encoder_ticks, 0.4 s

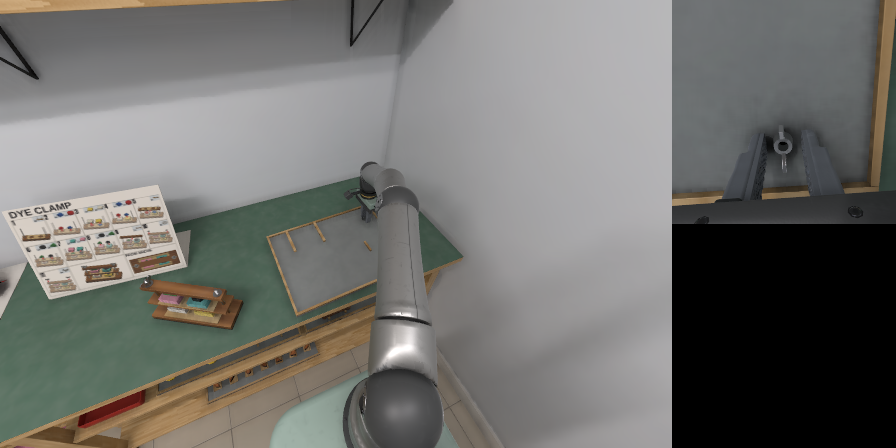R joints 32 76 18 43 -20 63 -111, 682 -307 785, 0 0 -100, 100 4 0, 28. Torso joints 537. Base. Camera 7 118 1550, 64 -28 -72, -39 -92 0
2411,2916,2252,2539,1824,2761,789,28,537,0,0,2048

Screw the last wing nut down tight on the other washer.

2412,2915,2252,2540,1824,2761,789,0,537,0,0,2048
